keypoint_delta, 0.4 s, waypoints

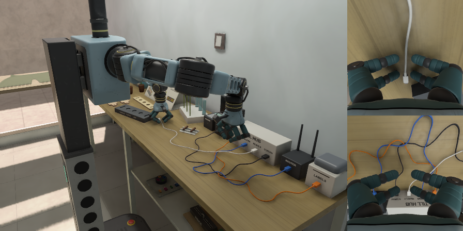R 215 472 900, 0 100 0, -50 0 87, 20, tips 19 -18 109, 19 18 109, -19 18 109, -19 -18 109. L -83 608 1402, -1 100 0, -96 0 -29, 20, tips 19 18 109, 19 -18 109, -19 -18 109, -19 18 109. Base. Camera 602, -1 37 93, 100 2 0

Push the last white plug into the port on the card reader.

R500500500502500496498500504t500501500i500500500m500500500r500501500 L499503500507499502496499498t500495500i500505500m500505500r500495500
